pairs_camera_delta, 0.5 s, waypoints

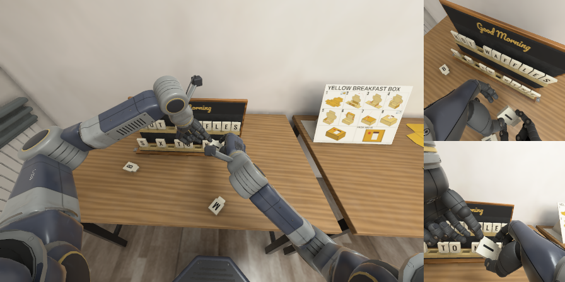R 27 23 572, -43 19 89, 38 -85 36, 23, tips 14 20 124, 16 71 125, 7 45 63, -10 42 56, -22 42 51. L -29 -8 555, 63 56 54, 63 5 -78, 42, tips 15 -18 124, 23 -76 126, 6 -75 125, -10 -40 67, -21 -39 59. Base. Camera 1417, 0 -69 -72

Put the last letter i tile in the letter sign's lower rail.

R: position x=-9 y=-2 z=-3 rotation rx=+0.9 ry=-0.2 rz=+1.8 grip=-15 thumb thumb_x=+1 thumb_y=+17 thumb_z=-3 index index_x=+2 index_y=-17 index_z=-4 middle middle_x=+0 middle_y=+0 middle_z=+0 ring ring_x=+0 ring_y=+0 ring_z=+0 little little_x=+0 little_y=+0 little_z=+0 | L: position x=+26 y=+16 z=+5 rotation rx=-2.6 ry=+0.1 rz=-3.6 grip=-1 thumb thumb_x=+0 thumb_y=+0 thumb_z=+0 index index_x=+0 index_y=+0 index_z=-1 middle middle_x=+0 middle_y=+0 middle_z=+0 ring ring_x=+0 ring_y=+0 ring_z=+0 little little_x=+0 little_y=+0 little_z=+0 | base forward=+0 left=+0 turn_left=+0.0
